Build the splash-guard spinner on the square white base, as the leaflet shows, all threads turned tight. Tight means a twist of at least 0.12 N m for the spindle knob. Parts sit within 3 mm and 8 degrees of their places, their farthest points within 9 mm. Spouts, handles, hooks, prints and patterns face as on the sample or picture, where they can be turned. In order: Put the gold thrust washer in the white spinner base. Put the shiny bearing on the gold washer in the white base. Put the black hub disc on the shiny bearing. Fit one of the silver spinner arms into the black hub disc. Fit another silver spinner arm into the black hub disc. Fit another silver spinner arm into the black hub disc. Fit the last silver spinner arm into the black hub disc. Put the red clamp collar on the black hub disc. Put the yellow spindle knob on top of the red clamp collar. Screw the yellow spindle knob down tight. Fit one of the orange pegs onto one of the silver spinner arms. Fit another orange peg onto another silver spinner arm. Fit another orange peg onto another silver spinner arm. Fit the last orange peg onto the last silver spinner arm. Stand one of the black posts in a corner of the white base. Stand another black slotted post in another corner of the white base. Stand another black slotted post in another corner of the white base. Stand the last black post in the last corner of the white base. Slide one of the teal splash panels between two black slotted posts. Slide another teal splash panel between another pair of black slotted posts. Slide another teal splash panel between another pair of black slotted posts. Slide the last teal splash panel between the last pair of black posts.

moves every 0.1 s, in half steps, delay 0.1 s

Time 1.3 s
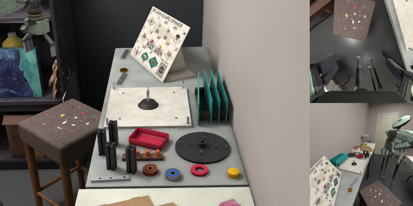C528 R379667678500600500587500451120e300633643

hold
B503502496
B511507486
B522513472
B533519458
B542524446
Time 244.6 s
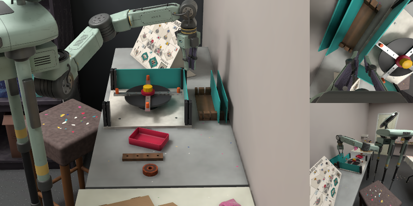C528 R534687685503600502415503447015e443645690

R559498466501538498500e554502467
R561498463501538498500
R559498464501538498500
R557500466499538498500
R554502469499536498500
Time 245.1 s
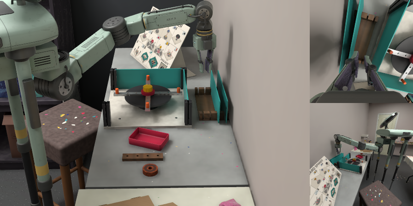C528 R551686675505600501402505482015e461646679

R547514473499532498500
R536530478501524498500
R522538488502512499500
R509536496e502514501
R503524497e497508505
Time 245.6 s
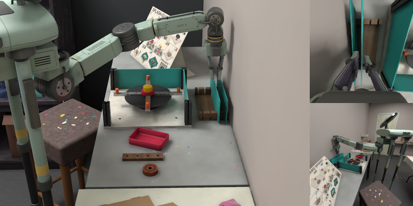C528 R560693671505600500400505500015e468650674

R500510500499500498500e495500505
hold
hold
R500510500
R500524500
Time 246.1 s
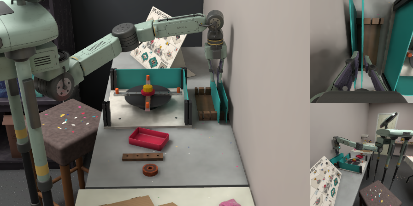C528 R560695671506600500400506500015e467651674

R500538500
R500542500
R498536501
R500526500500500500485
R500514500
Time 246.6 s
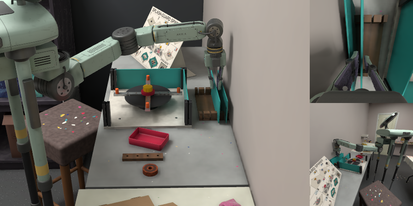C528 R559703671506600500400506500015e467655676

hold
hold
hold
hold
hold
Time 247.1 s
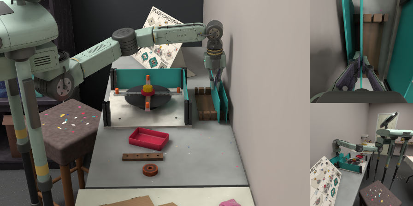C528 R559705671505600500400505500004e467656676

hold
hold
R502484499
R502464499
R502434499e501464489
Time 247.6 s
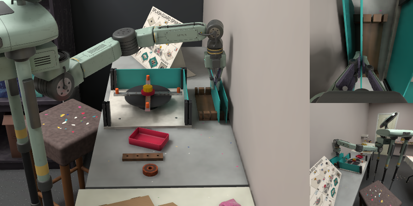C528 R559702671504600500400504500003e467655676

R502412499e502450483
R502396499
R496390501
R477398500
R455414501
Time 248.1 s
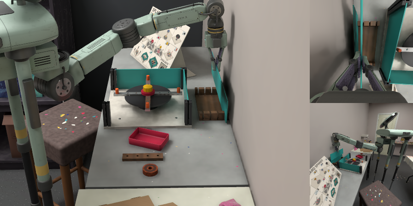C528 R559679671506600500400506500003e469645671

R424444503501500502500e437466545
R402472503e416478565
R389490502e405488570
R389496502499500504500e406496560
R389496502e410496550
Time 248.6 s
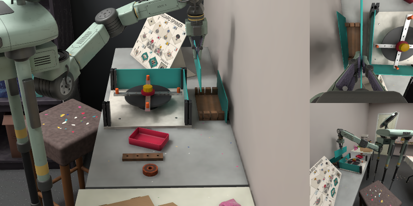C528 R534669671505600501400505500003e446637685

R388496500497502505500e408498545
R386496501e407500539
R387498503497500505500e409504532
R389498502e408504526
R389496502499500504500e406504520
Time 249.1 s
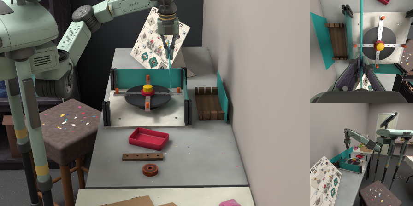C528 R508668671503600500400503501003e427637693

R389494502499500504500e407506516
R389496502499500504500e396492504
R388496500e389482494
R388496500499500504500e390490490
R386494501e399510491
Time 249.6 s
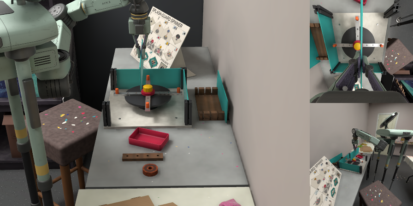C528 R480666671502600501400502501003e400636696

R389496502499500504500e394504480
R389502502e386498468
R397510500499500504500e394504466
R426530501e415504466
R457548501e439504473
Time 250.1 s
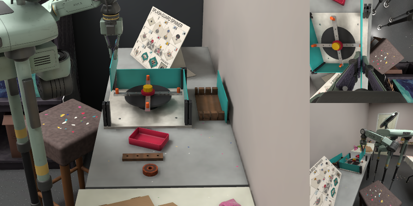C528 R451668671500600501400500501003e368637688

R482546501e467508486
R494532500e487514499
R500516500e497508503
Re500500500
hold
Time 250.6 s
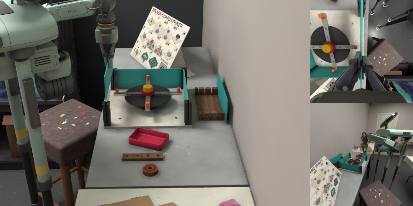C528 R449676671499600500400499501003e364639686

hold
R499502498
R499508496502500499500
R499512498
R500514500
R501514502498500499500
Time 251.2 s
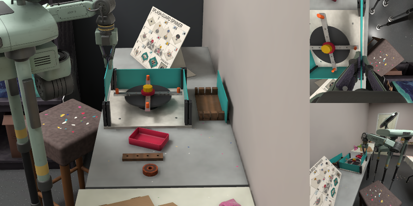C528 R449678671499600501400499501003e363640686

R501516502
hold
R500508500500500500500
hold
hold
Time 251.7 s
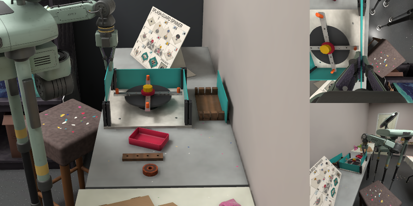C528 R449680671500600500400500501003e363642687

R499520498
R499538498e494512502
R499556498e490520503
R499568496e491528504
R499576496e489540507
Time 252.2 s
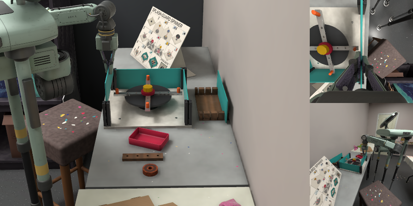C528 R449684672499600500400499500003e362643687

R497578497e487542505
R497572497e486536504
R499564496
R499554496500500500500
R499544496
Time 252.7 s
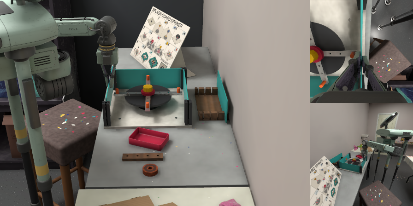C528 R448701671500600500400500501004e361651688

R501528502
hold
hold
R499508498
R500504500500500500510
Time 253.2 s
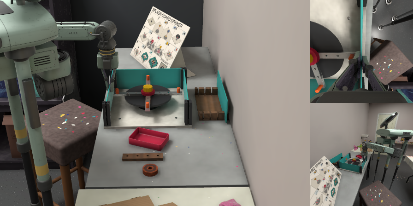C528 R448703671500600500400500500003e360653689

R500502500500500500506
hold
hold
R500496500
R500484500
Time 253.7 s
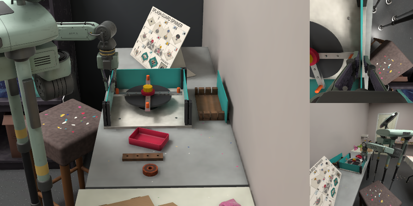C528 R448703671500600500400500500012e360653688

R500466500e501480496
R510438499e510462497
R525424500e528454503
R560438499499500498500e558456518
R593464499498500494500e586464527
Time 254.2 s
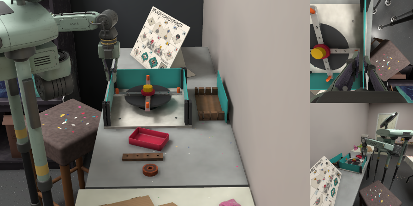C528 R454689671501600500400501500012e366644689

R611486498500500494500e601474531
R615496499500500494500e607482528
R615498499500500494500e605484520
R617500498500500492500e603488514
R617500498500500492500e601492509
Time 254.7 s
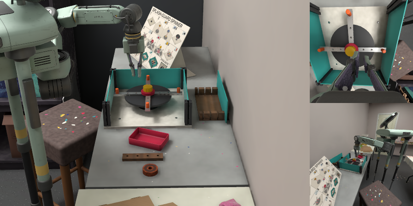C528 R483687671506600499400506500012e394639696

R614500499502500491500e598494503
R617500498502500491500e601498498
R615500499e597500493
R615500499500500494500e598504487
R615500499500500492500e593508484
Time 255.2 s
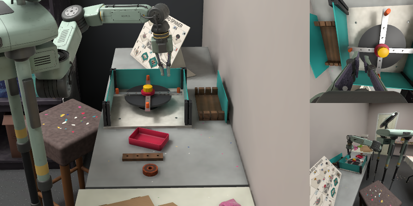C528 R510686671510600499400510501012e415638696

R615500499502500491500e591508478
R615500499502500491500e592510474
R615500499500500492500e593510467
R617500498500500492500e593512461
R615500499502500491500e591512453
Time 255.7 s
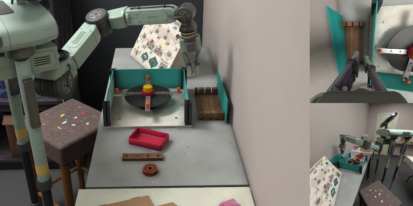C528 R543686671516599499401516501012e445640687

R612504500502498491500e590518450
R603518500502498493500e581522448
R585532501502500493500e566528458
R554540500e539524475
R523540502
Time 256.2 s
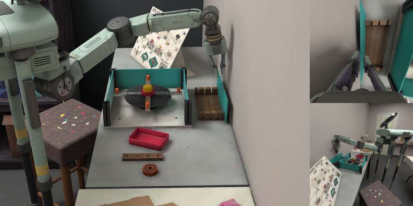C528 R565690670520598499402520500012e463645677

R505528503
hold
hold
hold
R500510500
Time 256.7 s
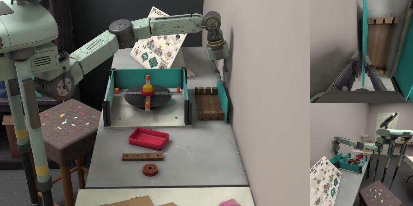C528 R566694671521598500402521500012e464647676

R502520499
R502530499
R500534500
R500530500
R500522500499500498488
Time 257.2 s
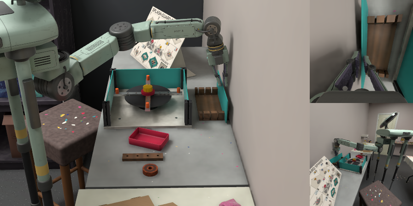C528 R567700671521598500402521500012e464650677

R500512500
R501506502
hold
hold
hold
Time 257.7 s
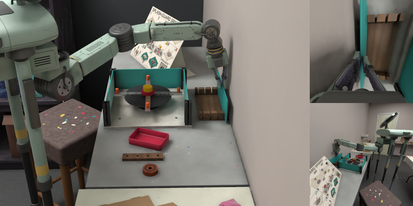C528 R567702671522598500402522500006e464652678

R500500500500500500500
hold
hold
hold
R504484499
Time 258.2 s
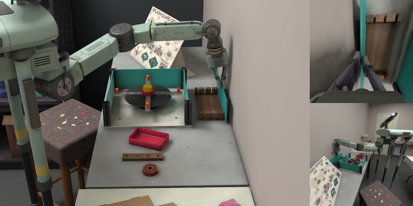C528 R566702671520598500402520500004e464652678

R502464499e494480500
R498438499e489466499
R492422500e484460500
R482412501e479460506
R471416501e474456505
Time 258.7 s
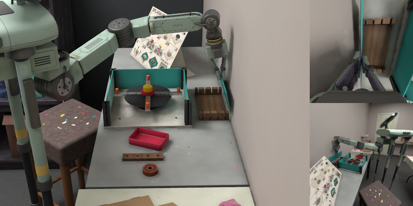C528 R565690671521598500402521500003e463646677

R474426496498498501500
R480436493499494502500
R474454488501480504500
R464466482501468504500e485480504
R452474475500464506500e478490512
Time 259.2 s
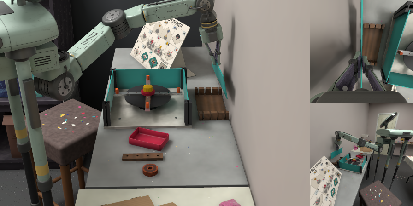C528 R557674669520598502403520491003e459637677

R443480471498462507500
R433484466498462507500
R424484462498462507500
R426488463498462507500
R431492464496462507500e471496516
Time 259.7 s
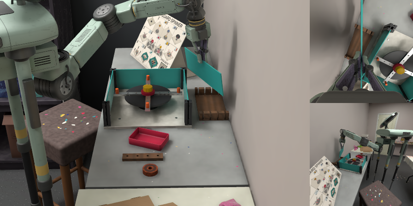C528 R541669660514599507410516458003e450633681

R436492467496462507500e475498515
R436492467495460505500e472490511
R438490467495460505500e469482506
R435490465495460505500e468480504
R435492465493462506500e466478505
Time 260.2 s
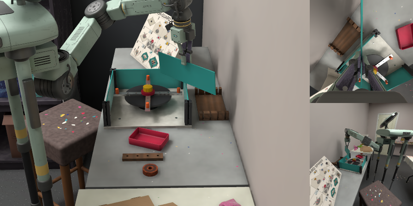C528 R524667652508599507430511429003e442630684

R435492465493462506500e471494510
R436492467493460506500e479508514
R438492467495460503500
R438492467495462503500
R436490467493462504500
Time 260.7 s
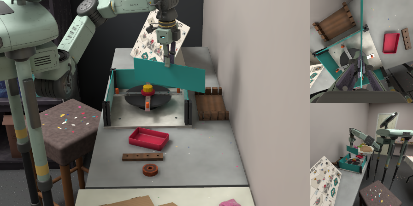C528 R508665643503600505459505409003e434628687

R435490465493460504500e472502511
R438492467492460502500e474508513
R447500470492462502500
R454510475492464502500
R466528480494476502500
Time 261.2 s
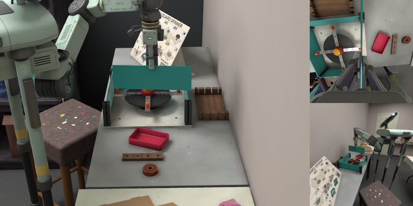C528 R491664634500600499496499400003e423627689

R476542488
R488542493
R495530497
R500516500
hold
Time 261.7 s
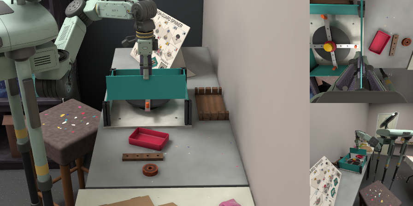C528 R488673632500600497500497400003e421630691

hold
hold
R502504499501500502500e503494495
R506510500499500504500e505496497
R506514500
R502514499
